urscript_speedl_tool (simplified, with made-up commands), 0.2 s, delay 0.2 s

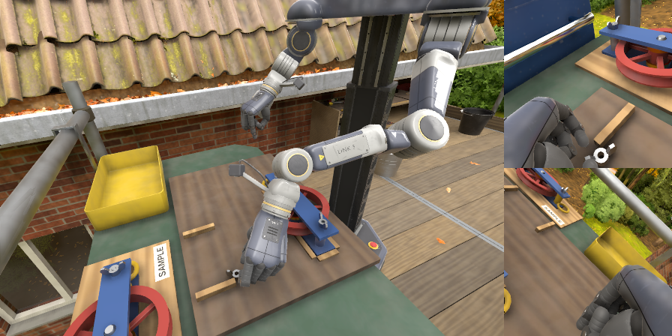R -6 313 713, -10 99 -8, -81 -13 -57, 0, tips 21 45 80, 17 48 124, 6 44 75, -10 40 67, -23 39 60. L -42 430 300, -42 91 4, 7 -1 100, 6, tips 17 -32 106, 18 -62 108, 7 -43 74, -10 -40 66, -21 -39 59. Base. Camera 1266, -3 52 85, 100 5 0

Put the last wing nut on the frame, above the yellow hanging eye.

right: speedl(in_tool([0.000, 0.000, 0.000, 0.00, 0.00, 0.00]), a=5)
right: rq_move(255)
right: set_thumb([0.000, 0.000, 0.000])
right: set_index([0.000, 0.000, 0.000])
right: set_middle([0.000, 0.000, 0.000])
right: set_ring([0.000, 0.000, 0.000])
right: set_little([0.000, 0.000, 0.000])
left: speedl(in_tool([-0.009, -0.001, 0.019, 0.00, 0.00, 0.00]), a=5)
left: rq_move(238)
left: set_thumb([0.000, 0.000, 0.000])
left: set_index([0.000, 0.000, 0.000])
left: set_middle([0.000, 0.000, 0.000])
left: set_ring([0.000, 0.000, 0.000])
left: set_little([0.000, 0.000, 0.000])
set_base([0.000, 0.000, 0.00])
